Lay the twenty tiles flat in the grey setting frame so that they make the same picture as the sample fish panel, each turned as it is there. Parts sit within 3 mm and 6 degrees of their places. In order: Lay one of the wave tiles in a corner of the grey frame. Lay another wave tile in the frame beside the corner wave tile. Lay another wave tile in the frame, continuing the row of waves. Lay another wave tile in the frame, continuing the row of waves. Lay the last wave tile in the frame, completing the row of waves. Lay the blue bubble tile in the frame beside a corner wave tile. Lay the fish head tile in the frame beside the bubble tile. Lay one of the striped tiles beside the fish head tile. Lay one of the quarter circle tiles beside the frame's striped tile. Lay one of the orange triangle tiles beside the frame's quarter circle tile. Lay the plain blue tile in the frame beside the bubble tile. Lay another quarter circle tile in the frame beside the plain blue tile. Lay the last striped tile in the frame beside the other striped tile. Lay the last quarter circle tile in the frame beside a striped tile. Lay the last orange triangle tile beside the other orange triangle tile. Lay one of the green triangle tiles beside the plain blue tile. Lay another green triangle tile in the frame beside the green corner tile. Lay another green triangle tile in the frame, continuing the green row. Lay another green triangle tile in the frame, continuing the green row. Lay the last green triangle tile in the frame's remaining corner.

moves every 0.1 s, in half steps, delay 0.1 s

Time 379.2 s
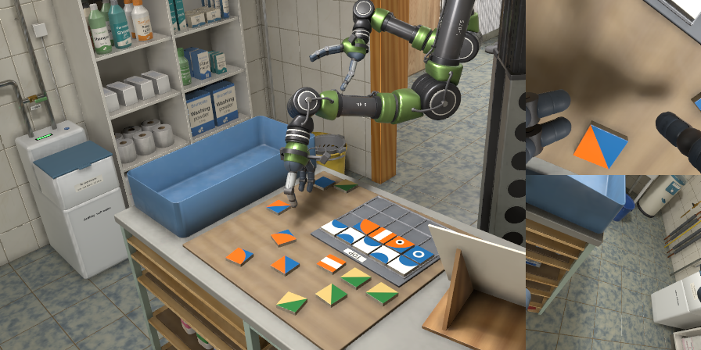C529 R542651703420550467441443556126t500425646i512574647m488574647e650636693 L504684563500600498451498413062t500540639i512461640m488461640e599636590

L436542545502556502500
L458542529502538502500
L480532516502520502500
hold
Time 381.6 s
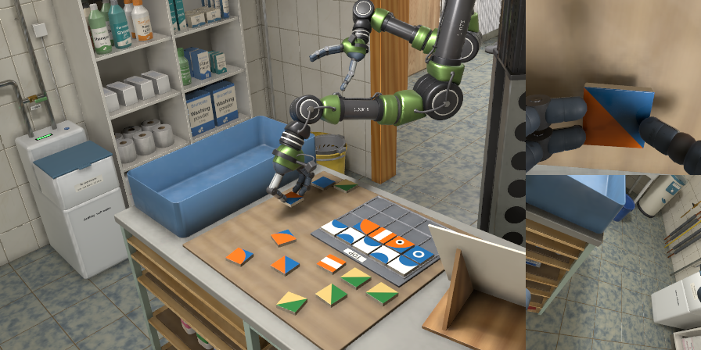C529 R542651703420550467441443556126t500425646i512574647m488574647e651636693 L503687565499600499424498435036t500527630i512474631m488474631e600636590

L623496434500506500500
L623504434500506500500
L612512441
L597520449498504500500
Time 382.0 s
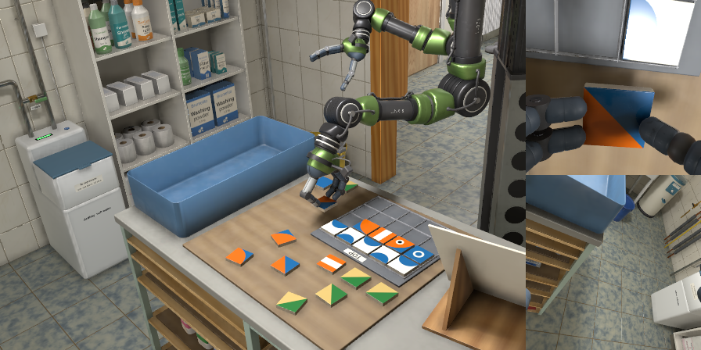C529 R542651703420550467441443556126t500425646i512574647m488574647e650636693 L524686553498600499422498438036t500527630i512474631m488474631e618637593

L571526462
L550528474
L528520487500502498500
hold
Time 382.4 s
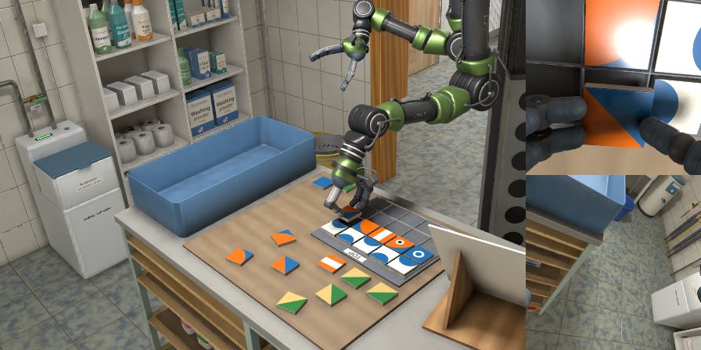C529 R542651703420550467441443556126t500425646i512574647m488574647e650636693 L536691546498600499421498439036t500527630i512474631m488474631e626636598

hold
hold
hold
L500506500
L500512500
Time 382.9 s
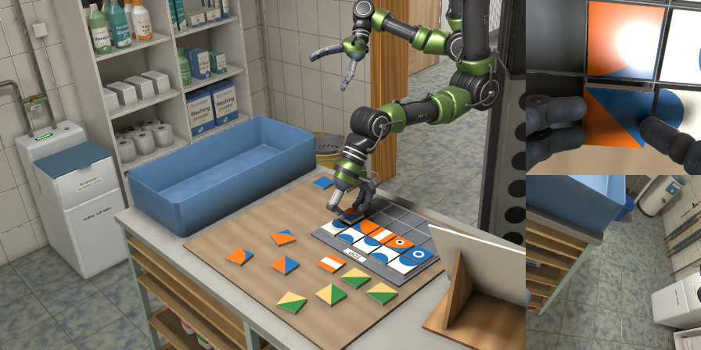C529 R542651703420550467441443556126t500425646i512574647m488574647e650636693 L536691546499600499420499440036t500527630i512474631m488474631e627636599

L500516500
L500514500
L500510500
hold
